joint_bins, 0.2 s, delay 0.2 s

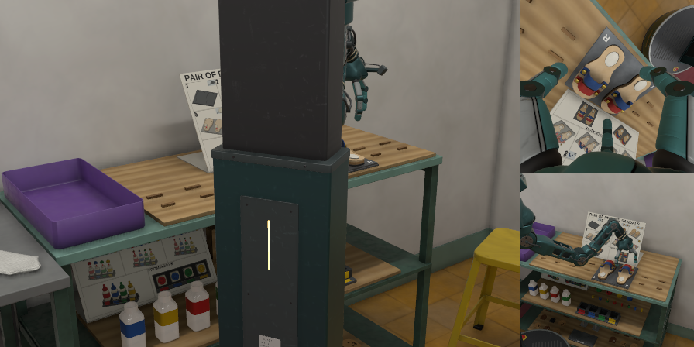R joints -15 49 88 -21 -100 -157, 617 102 174, 0 0 -100, -95 32 0, 125, tips 0 -73 153, 54 31 153, -68 39 152. Torso joints 585. Base. Camera -1228 -475 636, 86 40 -32, 42 -91 -1

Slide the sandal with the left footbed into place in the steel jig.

done
